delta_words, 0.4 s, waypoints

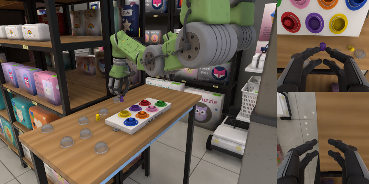R 196 323 1198, 0 100 0, -61 0 -79, 27, tips 18 -22 147, 18 21 147, -18 22 147, -18 -22 147. L -102 306 860, -9 99 7, -61 0 -79, 13, tips 18 14 147, 18 -15 146, -18 -9 144, -18 8 144. Base. Camera 403, -1 33 94, 100 2 0

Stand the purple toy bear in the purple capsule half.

R right 0 open 1t500500500i500500500m500499500r500500500 L right 64 down 12 near 13 tipaway 0 close 13t500495498i500508497m500500500r500500500 B500500500
